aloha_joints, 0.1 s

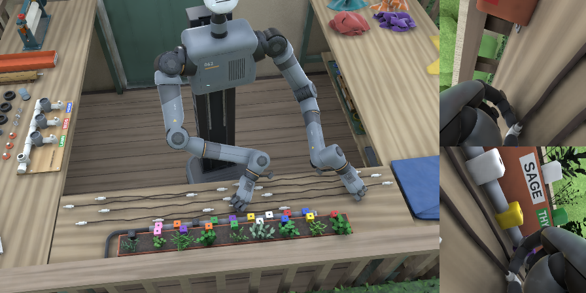R joints 43 17 -76 79 -2 -109 83, 541 -87 4, -4 -58 -82, 91 -35 21, 0, tips 16 35 107, 25 58 109, 6 44 70, -13 40 62. L joints 15 32 -20 78 -14 -56 24, 632 432 5, 5 57 -82, -100 -3 -8, 0, tips 17 -35 107, 25 -58 109, 6 -44 70, -13 -40 62. Torso joints 733. Base. Camera 1265 -318 1412, -59 14 -80, 27 96 -3
[0.253, 0.552, -0.346, 1.370, -0.243, -0.971, 0.419, 0.00, 0.017, -0.035, 0.107, 0.025, -0.058, 0.109, 0.006, -0.044, 0.070, -0.013, -0.040, 0.062, 0.744, 0.288, -1.334, 1.375, -0.027, -1.907, 1.456, 0.00, 0.016, 0.035, 0.107, 0.025, 0.058, 0.109, 0.006, 0.044, 0.070, -0.013, 0.040, 0.062, 0.733, 0.000, 0.000, 0.000]

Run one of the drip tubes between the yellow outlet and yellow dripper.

[0.251, 0.557, -0.341, 1.385, -0.237, -0.984, 0.410, 0.00, 0.019, -0.046, 0.102, 0.024, -0.047, 0.103, 0.006, -0.044, 0.068, -0.013, -0.040, 0.060, 0.746, 0.294, -1.329, 1.389, -0.026, -1.918, 1.448, 0.00, 0.019, 0.045, 0.102, 0.024, 0.047, 0.103, 0.006, 0.044, 0.067, -0.013, 0.040, 0.059, 0.733, 0.000, 0.000, 0.000]
